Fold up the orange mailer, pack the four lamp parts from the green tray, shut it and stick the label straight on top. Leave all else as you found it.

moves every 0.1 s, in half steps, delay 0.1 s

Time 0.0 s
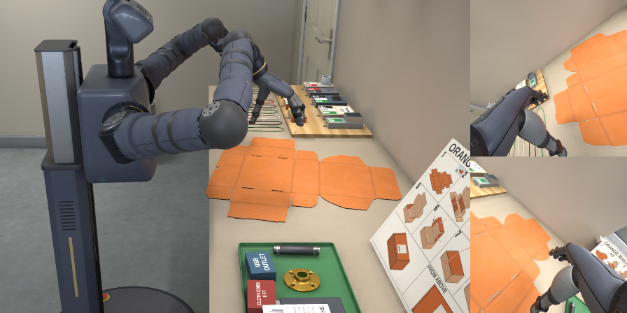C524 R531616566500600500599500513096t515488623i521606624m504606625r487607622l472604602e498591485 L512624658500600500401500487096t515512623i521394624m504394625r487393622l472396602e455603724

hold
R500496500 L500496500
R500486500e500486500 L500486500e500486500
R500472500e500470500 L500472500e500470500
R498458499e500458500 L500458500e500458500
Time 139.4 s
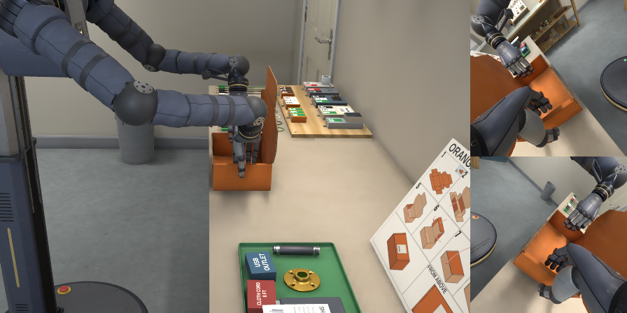C524 R509653574501600496489504599038t515521624i521574625m504573625r488574621l472576610e453588508 L504651634500600505498495600039t515480624i521426625m504426625r487426622l473424609e436605689

R494460513499504502500 L503470484
R497480527 L505488466
R497494539 L502500456
R498500535 L501502466
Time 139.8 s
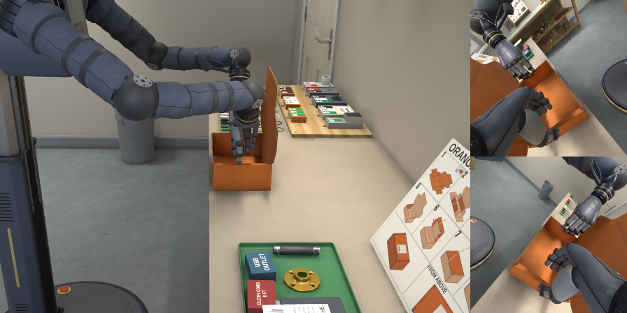C524 R507645580500600495492505600038t515521624i521574625m504573625r488574621l472576610e454585507 L505646628500600505498495600039t515480624i521426625m504426625r487426622l473424609e439604686

R499502521 L501500485
R499502510
hold
hold
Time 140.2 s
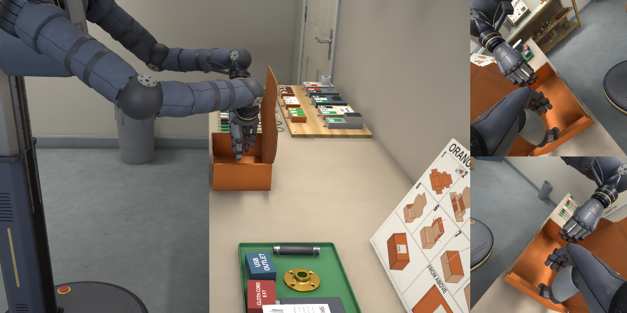C524 R507646583500600495492505600038t515521624i521574625m504573625r488574621l472576610e455585509 L505646626500600505498495600039t515480624i521426625m504426625r487426622l473424609e439604685

hold
R500510500 L502510501
R500520500 L502520501
R499524502 L500526500
R500524500 L500524500
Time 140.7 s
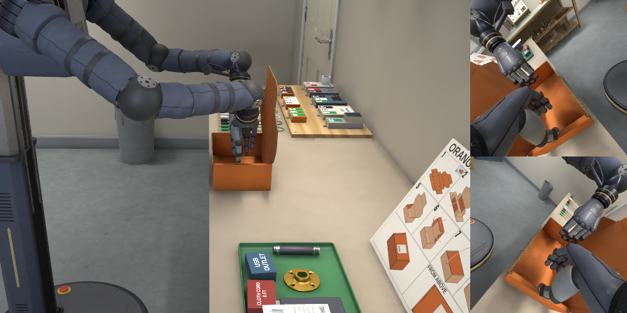C524 R507648582500600495492505600038t515521624i521574625m504573625r488574621l472576610e454586510 L505648626500600505498495600039t515480624i521426625m504426625r487426622l473424609e439604685

R501534498500498500500 L499534502
R501542498 L501542503
R503544497 L503544503
R504544495t501502501 L502546505t502498501
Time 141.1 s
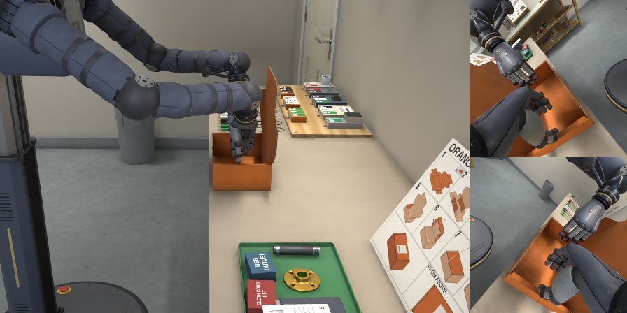C524 R507648583502600494491506599040t514519623i521574625m504573625r488574621l472576610e455586511 L505648625502600506498494600040t513481624i521426625m504426625r487426622l473424609e440604684

R504540493 L504542506
R504534493 L504536506t503497501
R504520495t502503502 L502524505t503497501
R504504495e496498486 L502508507t503497501
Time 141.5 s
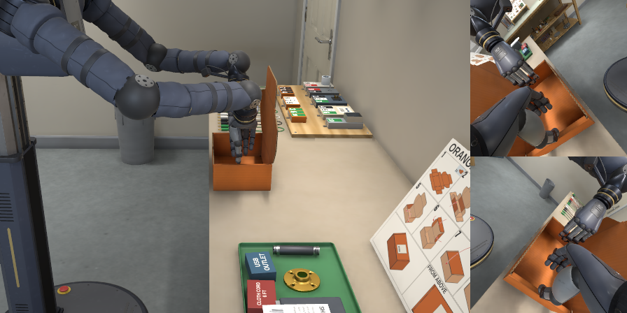C524 R507648583502600493491507599039t514520624i521574625m504573625r488574621l472576610e455586511 L505648626502600508498492600040t514481624i521426625m504426625r487426622l473424609e440604684

R502488494e498490482 L502490507t503497501
R501470492 L497470508
R493450483t500499500 L490450516t501500500
R486444472t500499499 L483446524t499501499
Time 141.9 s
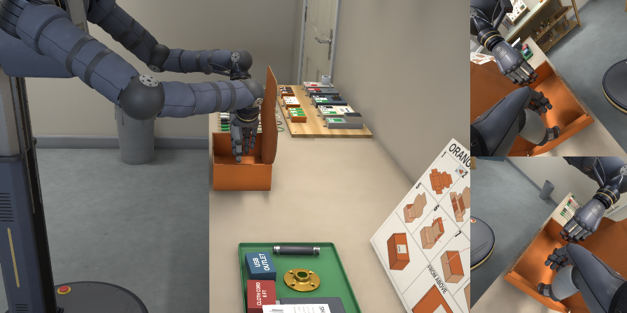C524 R507644582500600494491506599037t516522625i521574625m504573625r488574621l472576610e455583506 L505644627500600506498494600037t517478625i521426625m504426625r487426622l473424609e439604687

R489460477t499499499 L488460523
R496480488 L494478513t498501500
R501494496 L500492506t499501500
hold
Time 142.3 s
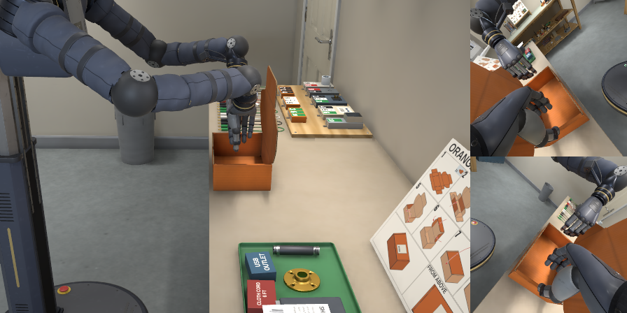C524 R505637578501600495491505599038t515521625i521574625m504573625r488574621l472576610e454581503 L502637631500600505498495600038t516479624i521426625m504426625r487426622l473424609e439602690

R500500500
hold
R495498496500502500500 L495498502
R478486478500512500500 L476492521500490500500
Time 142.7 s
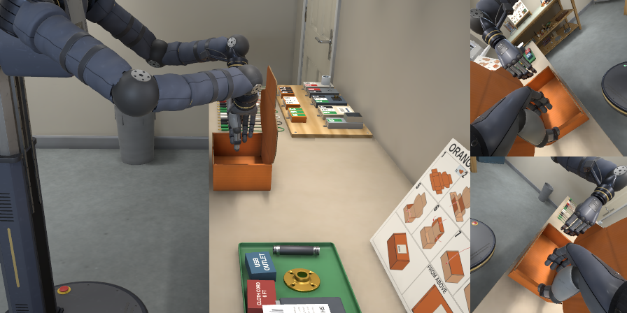C524 R505636577501600495491505599038t515521625i521574625m504573625r488574621l472576610e453581502 L503636631500600505498495600038t515480624i521426625m504426625r487426622l473424609e438602691

R455472457503522499500 L453482545498478499500
R435466437503530499500 L432476563499470497500
R421470428503536499500 L418476571499466497500
R418474423503536499500e410466404 L417480575498464499500
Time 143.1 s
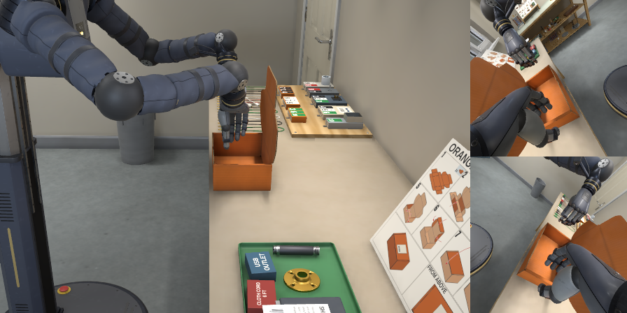C524 R497632569500600496506504600038t515521625i521574625m504573625r488574621l472576610e445579489 L494633640500600505484496599038t515480624i521426625m504426625r487426622l473424609e428602701

R420480424502536501500 L419484576497464501500
R424482425502536501500 L422488575497464501500
R425480428502534501500 L422488573498464499500
R431482436502530501500 L431488565500470500500
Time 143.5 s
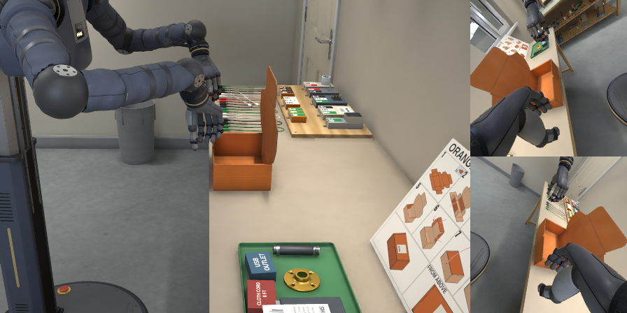C524 R478626551501600498536502593038t515521625i521574625m504573625r488574621l472576610e418568466 L474629658500600503455498589038t515480624i521426625m504426625r487426622l473424609e397591723

R442486446502526501500 L439488553499476502500
R450490449502524501500 L448490546499478502500e413470512
R452490448502522501500 L446492551500476500500e395526474
R450488449502524501500 L437492561500472500500e378556448
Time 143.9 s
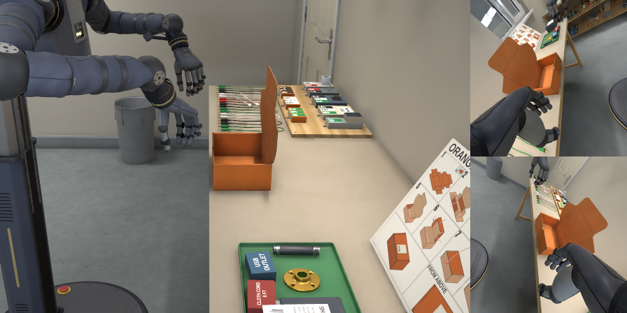C524 R467623540501600499552500585038t515521625i521574625m504573625r488574621l472576610e404559460 L463626668500600502441499580038t515480624i521426625m504426625r487426622l473424609e382582728

R455488459500520500500 L426490568499468502500e373546437
R469492473500512500500 L420488574499466502500e375526432
R486498487500506500500 L425490570499468502500e389512434
R498500495 L440494558499472502500
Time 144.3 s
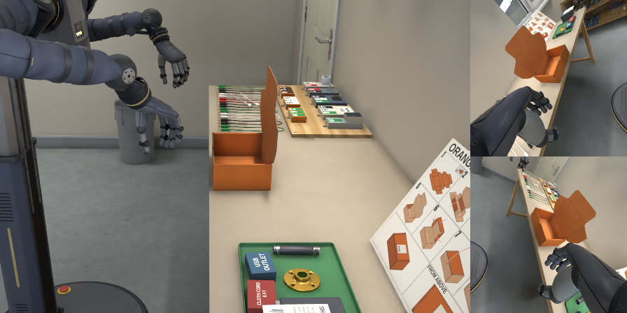C524 R458621531501600500563500577038t515521625i521574625m504573625r488574621l472576610e391547458 L448623682501600501424500565038t515480624i521426625m504426625r487426622l473424609e356591715

L462496538499482502500
L483500518
hold
hold
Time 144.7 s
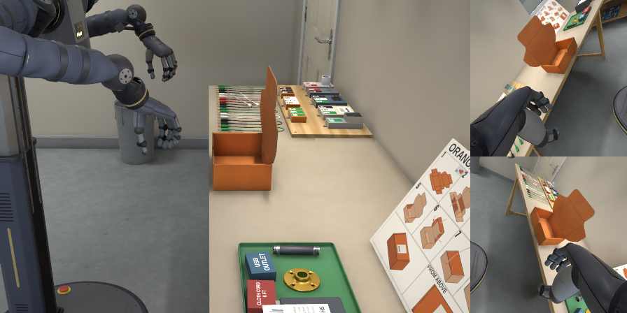C524 R457621530501600500564500577038t515521625i521574625m504573625r488574621l472576610e389547458 L439622690501600500415501553038t515480624i521426625m504426625r487426622l473424609e343592706

hold
hold
B501500499
L498500499 B508500494
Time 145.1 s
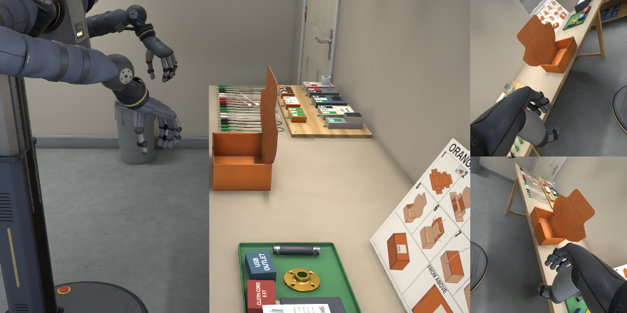C524 R457621530501600500564500577038t515521625i521574625m504573625r488574621l472576610e390547458 L439622691500600500416500554038t515480624i521426625m504426625r487426622l473424609e343592707

B522500484
B537499472
R511506498 L514502496 B549498462
B555498458
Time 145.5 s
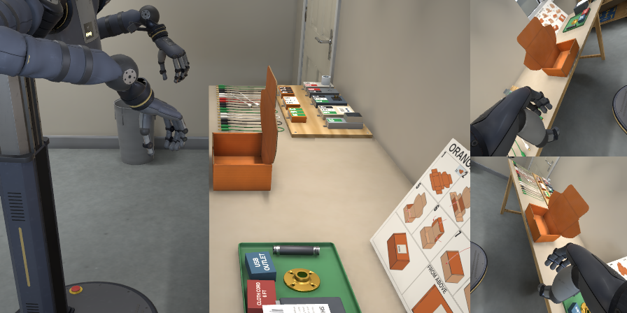C524 R466620524501600499570500572038t515521625i521574625m504573625r488574621l472576610e393547456 L459622685501600500420501560038t515480624i521426625m504426625r487426622l473424609e366592708

L508502496502500501500 B556498459
L498500499 B551498463
B542499469
B529499479
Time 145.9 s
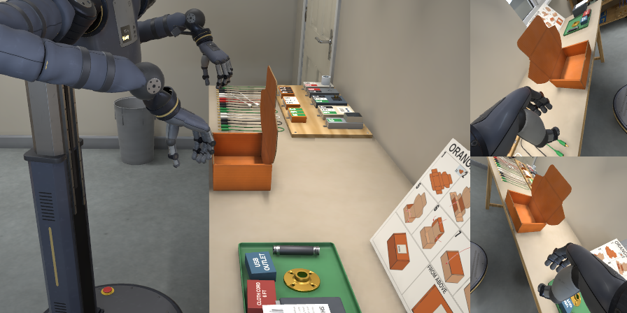C524 R480621512500600500577500563038t515521625i521574625m504573625r488574621l472576610e399547453 L492622672500600501427499568038t515480624i521426625m504426625r487426622l473424609e401592706

R495496502500500500500 B514500489
L492498504
hold
R493498502
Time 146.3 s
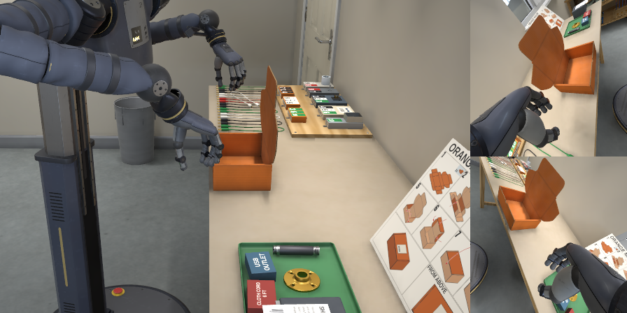C524 R481621510500600500579500562038t515521625i521574625m504573625r488574621l472576610e400547453 L496622670500600501428500570038t515480624i521426625m504426625r487426622l473424609e406592706

hold
hold
hold
hold
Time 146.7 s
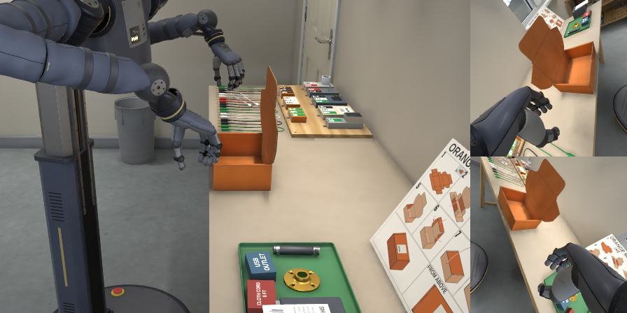C524 R482621510500600500579500562038t515521625i521574625m504573625r488574621l472576610e400547453 L497622670500600501428500570038t515480624i521426625m504426625r487426622l473424609e406592706

hold
R527506482500504500500t500497500i500502500m500503500r500503500l500502500
R559516463500510500500
R581522450500514500500m500502500
